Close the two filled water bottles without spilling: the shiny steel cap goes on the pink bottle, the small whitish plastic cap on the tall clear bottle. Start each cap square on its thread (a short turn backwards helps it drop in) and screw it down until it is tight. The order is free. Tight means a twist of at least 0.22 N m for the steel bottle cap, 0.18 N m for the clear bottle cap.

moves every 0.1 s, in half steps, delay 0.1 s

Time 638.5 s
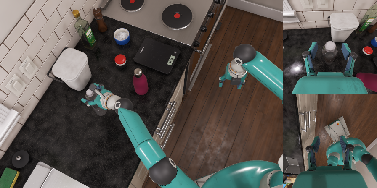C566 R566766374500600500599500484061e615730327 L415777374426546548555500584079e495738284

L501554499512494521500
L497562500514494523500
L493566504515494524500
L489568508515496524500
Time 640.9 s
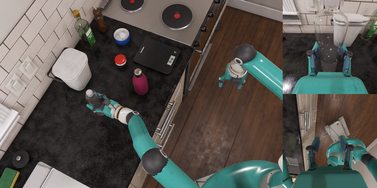C566 R566766375500600500599500484061e615730327 L413802376413514548548500588057e488753294

L500486497
L504474499
L530462499501504501500
L562464498501508501500
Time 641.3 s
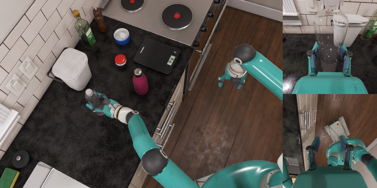C566 R565766375500600500599500484061e615730327 L413800376413514548549501587057e488751294

L589474497500512500500
L600486497500514500500
L606494497500514500500
L606496497501514501500
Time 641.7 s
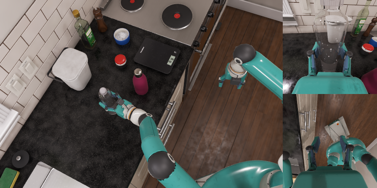C566 R566766375500600500599500484061e614730327 L433797375418515556556501583057e494742289

L608494499501512501500
L608494499500512500500
L606494497500512500500
L606496497503514500500
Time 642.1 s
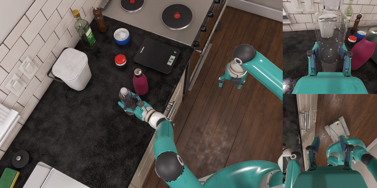C566 R566766375500600500599500484061e614730327 L456796374424515563564501577057e500736287

L608494499503516500500
L608494499500516500500
L608496499500516500500
L609496497501516501500
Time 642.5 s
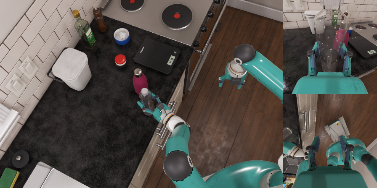C566 R566766375500600500599500484061e614730327 L478796373431515571572500569057e507732287

L609494497501516501500
L608494499500514500500
L608496499500514500500
L609496497501516501500
